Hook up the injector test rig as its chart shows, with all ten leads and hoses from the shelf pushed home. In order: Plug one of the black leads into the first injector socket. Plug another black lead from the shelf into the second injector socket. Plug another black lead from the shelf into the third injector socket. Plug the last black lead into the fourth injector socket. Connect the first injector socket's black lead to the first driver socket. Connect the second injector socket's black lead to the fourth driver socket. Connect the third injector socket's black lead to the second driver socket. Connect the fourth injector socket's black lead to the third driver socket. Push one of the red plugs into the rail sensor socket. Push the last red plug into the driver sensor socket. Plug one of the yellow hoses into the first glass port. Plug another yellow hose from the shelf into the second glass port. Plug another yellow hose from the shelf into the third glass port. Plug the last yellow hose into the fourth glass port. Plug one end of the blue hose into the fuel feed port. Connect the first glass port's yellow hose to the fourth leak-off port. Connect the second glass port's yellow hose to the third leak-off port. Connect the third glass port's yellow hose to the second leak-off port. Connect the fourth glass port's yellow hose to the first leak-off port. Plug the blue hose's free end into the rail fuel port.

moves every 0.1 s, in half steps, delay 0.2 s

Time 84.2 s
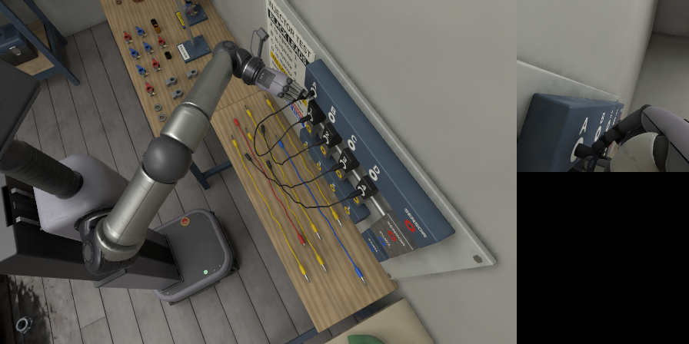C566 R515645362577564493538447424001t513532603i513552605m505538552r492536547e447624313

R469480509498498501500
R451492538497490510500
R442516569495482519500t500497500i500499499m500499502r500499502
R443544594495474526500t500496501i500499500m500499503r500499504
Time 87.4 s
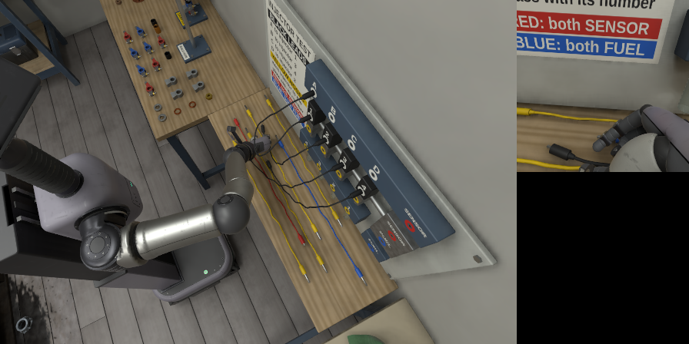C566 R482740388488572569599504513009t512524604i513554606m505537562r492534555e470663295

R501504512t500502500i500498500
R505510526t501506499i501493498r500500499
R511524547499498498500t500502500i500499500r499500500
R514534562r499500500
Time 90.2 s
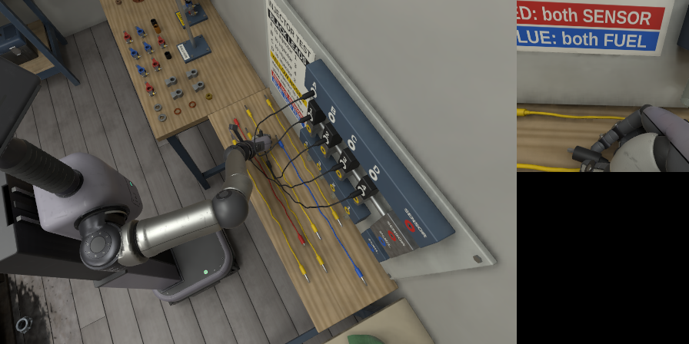C566 R483741387492571570600506506003t513528604i513549605m505537555r492534550e469666299

R480452375500522507500t502513496i502487495m500501498e507464384
R486450372500522507500t502515495i502486495r500501499
R492454373499522508500r500501499
R500452372499522508500
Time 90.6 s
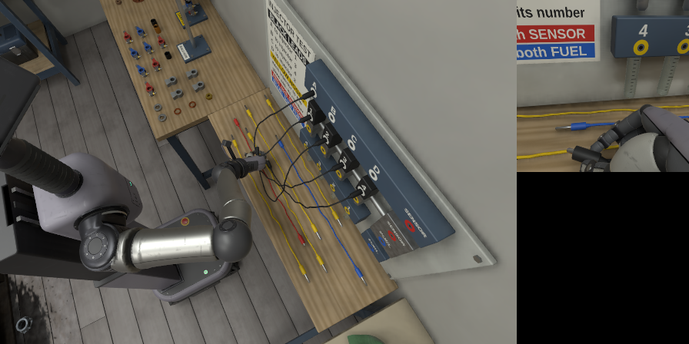C566 R480733365498570571599510493003t513528604i514549605m505538553r492535548e472659280

R509454373497522510500
R517454374494522509500
R524456376494522509500e436486363
R534456379492522509500e423500362
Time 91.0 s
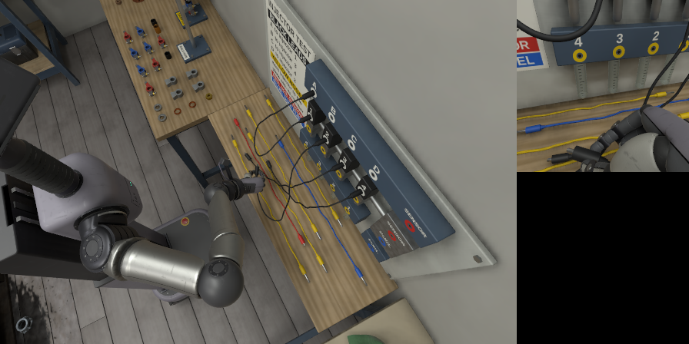C566 R481725343503571571597515480003t513528604i514549605m505538552r492536547e469652258

R540456381490522510500
R544448386489522508500
R546440392489524506500
R545428403490526503500
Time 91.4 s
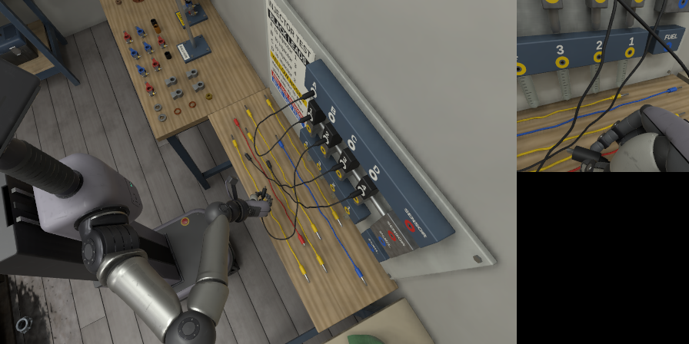C566 R487718321508574566592519467003t513528604i514549605m505538552r492536547e457651234

R543418412488528501500
R538402428486530498500
R535388441486530495500
R536378458486532491500
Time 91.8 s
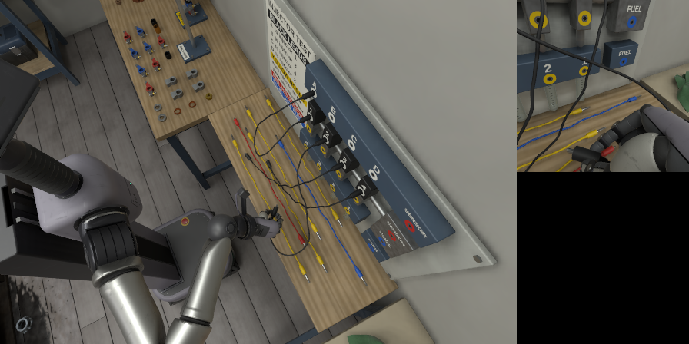C566 R495705304517578560586519452003t513528604i514549605m505538552r492536547e442662219

R538374471486532488500e521432521
R545374486486534485500t503513496i501487495e531412534
R553376497488534484500t503508498i500492497e532404546
R562382508489532483500t502506498i500494498e530394560
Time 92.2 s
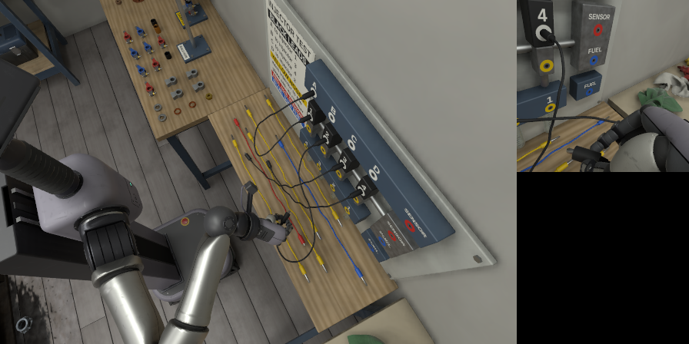C566 R502685296531582549576510436003t513528604i514549605m505538552r492536547e442658220

R571386517488532481500m500500501e529394571
R578394524488530481500r500500501
R583398530489530483500t500508498i501493498
R585408533491528482500
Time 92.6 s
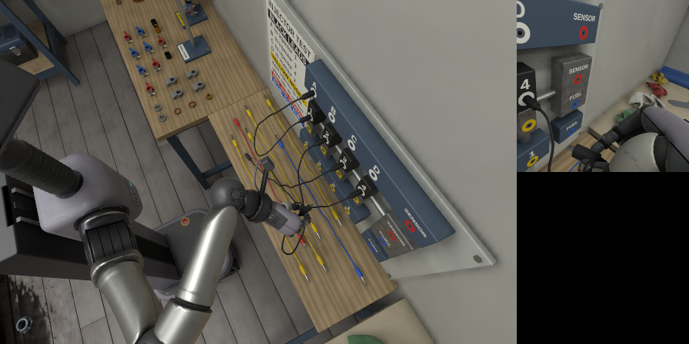C566 R514664296547581536562498422004t515527604i513549605m505538553r492536547e448640229

R584416534492526483500t500509497i501491497
R571438531495518486500t500510497i502489496r500500499
R555460526496512491500t500511496i502488495
R534480515t500513496i502486495
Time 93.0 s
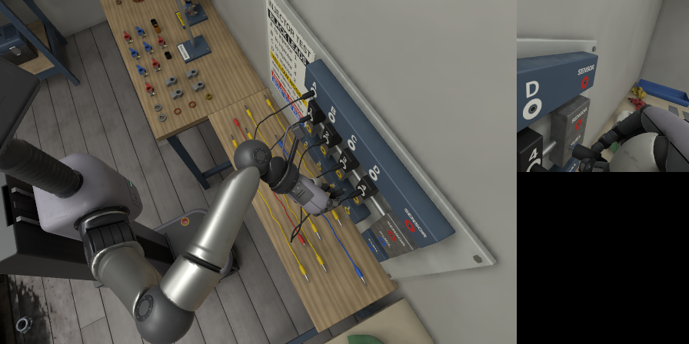C566 R529649301560577522548488413003t515528604i513550605m506538553r492536548e453626246

Rt501514495i503485494m500500499
Rt500510497i502489496
Rt500506498i501494498
R497498502m500500501
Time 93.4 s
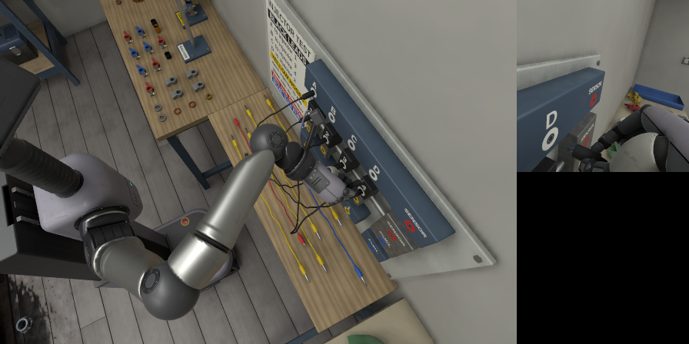C566 R536645304562576519544486411003t514528604i514549605m506538553r492536547e455623255

Rr500500501
hold
R500498503
R510500507502500496500
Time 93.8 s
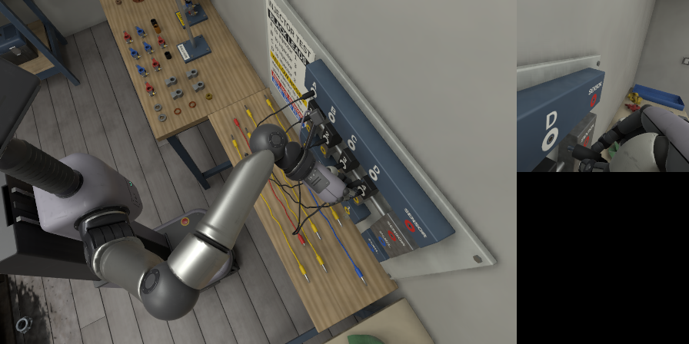C566 R535645304563576519544486411004t514528604i513550605m506538553r492536547e455623255

R521500514502500493500
R525500516
R524500515502500496500
R516498511
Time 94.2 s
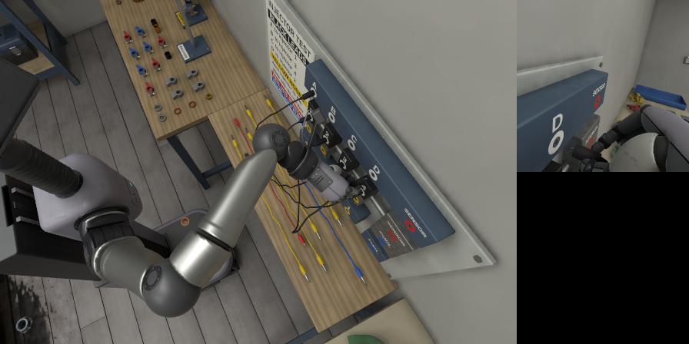C566 R538645305564574520544486411004t514528604i513550605m506538553r492536548e455623256

R509498508498500497500t499506499i501493498m500499501
R503498508484500492500
R500500507472500486500
R500502510463498481500t501508498i502491497
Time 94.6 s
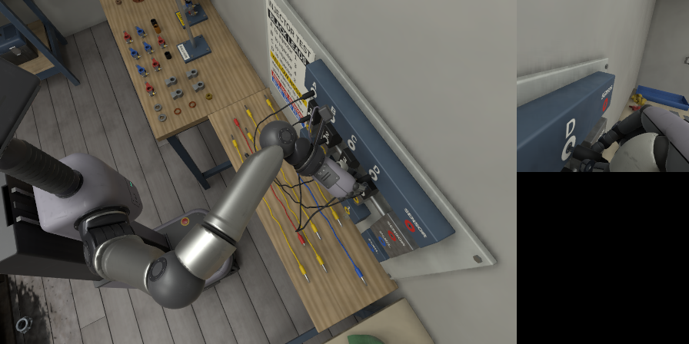C566 R541645306565573519543485411003t513527604i513550605m506537554r492536548e457624259

R500502510460500480500t502509497i502490496m500501499
R500502510459500479500t502511497i502488496r500500499
R500502510460500480500t502512496i502487495
Rt502514495i502486494m500500499
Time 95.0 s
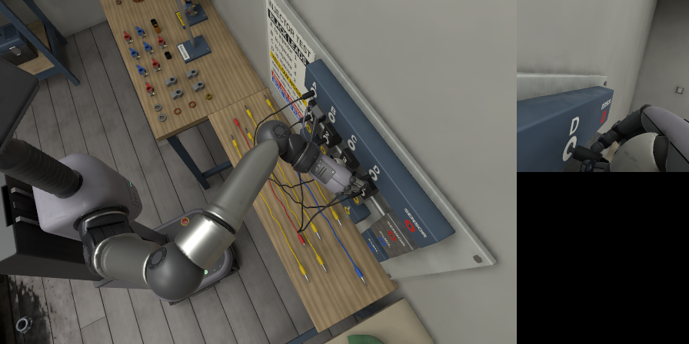C566 R541645307573568505541462417003t513528604i514549605m506538554r492536548e457622262

R501500504487500492500i502485494
R502500503496500498500t502514495
hold
hold
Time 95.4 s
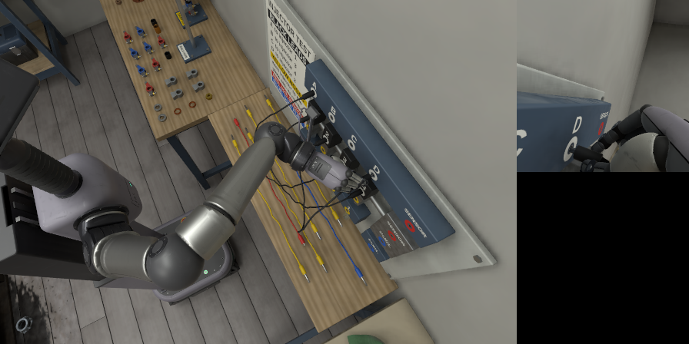C566 R541645307578563495537447424003t513528604i513549605m506538553r492536547e457621265

hold
R502502503513500508500
R504502502528500514500t504522491i504478490
R507502502539500518500t505526488i506474486
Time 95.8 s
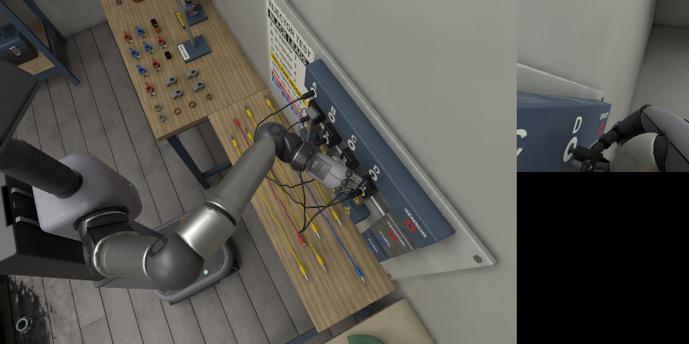C566 R541645307578563495537447424003t512528604i513549605m506538553r492536547e457621265

R508500501543498520500t505527488
R510500503541498521500i506474486
R511500504541498521500
R512502506541500521500
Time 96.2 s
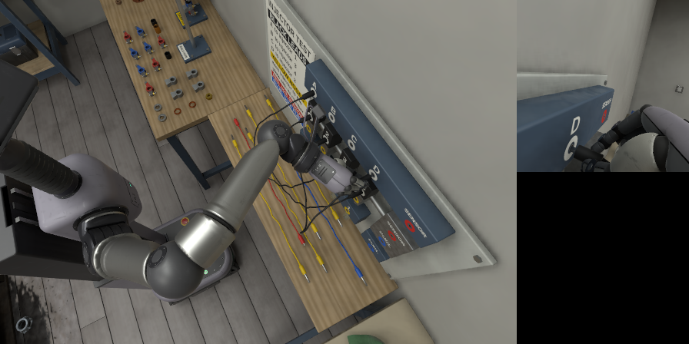C566 R541645307571570509542469415002t512529604i513549605m506538553r492536547e457622263

R512504506540500520500
R510504507528500514500
R509504508516498508500
hold
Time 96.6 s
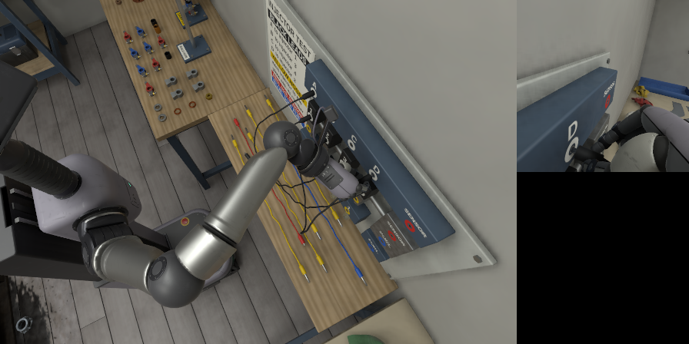C566 R542645307562574526544495410001t512529604i513549605m506538553r492536547e457624260

hold
hold
R507502512485500494500
R506502515472500486500
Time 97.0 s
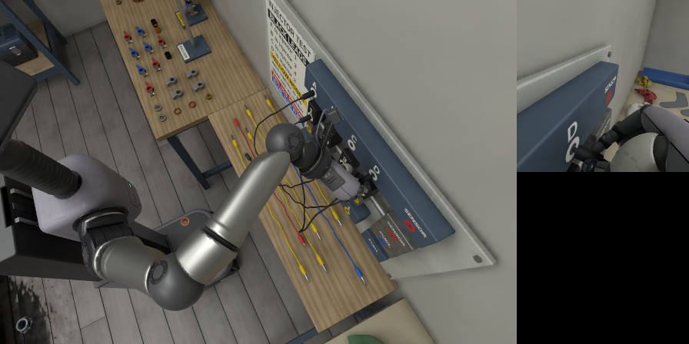C566 R542645307560574530544500410001t512529604i513549605m506538553r492536547e457625259

R505504516461500482500
R505504516459498479500
R506506515459498479500e505498524
R506506515457498480500
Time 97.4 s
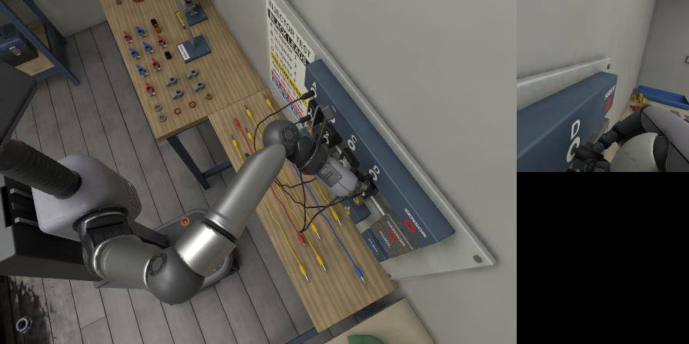C566 R542645307566573518543483411001t512529604i513549605m506538553r492536547e457624261

R506506515457500480500
R508506514461500482500t507526487
R510504513485500494500
R512504509512498506500
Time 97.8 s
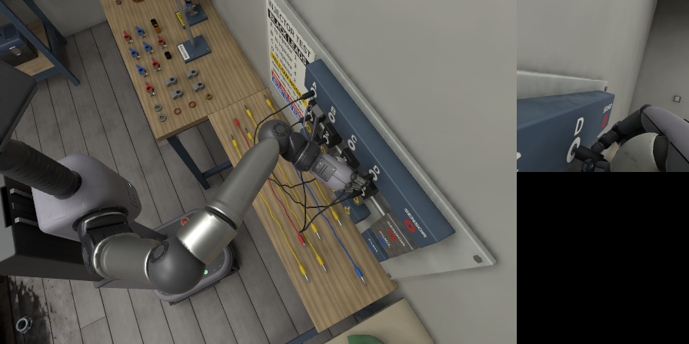C566 R542645307575566500539456419001t512529604i513549605m506538553r492536547e458623265

R512504506532498516500
R514504505540498520500
R513504508541498521500
R513502508543498523500
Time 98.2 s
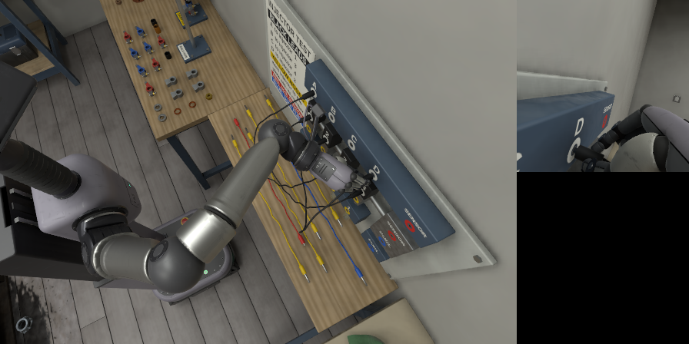C566 R542645307573568504540462417001t512529604i513549605m506538553r492536547e458623265

R513502508541498521500
R513504508537498519500
R513504510515500506500
R511504514488500494500
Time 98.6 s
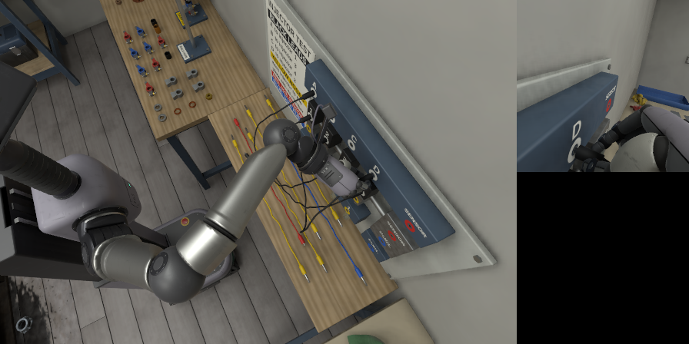C566 R542645307564574522544489411001t512529604i513549605m506538553r492536547e458624261

R511504517468500484500
R511506517461498482500
R511506517460498480500
R511506517459498479500
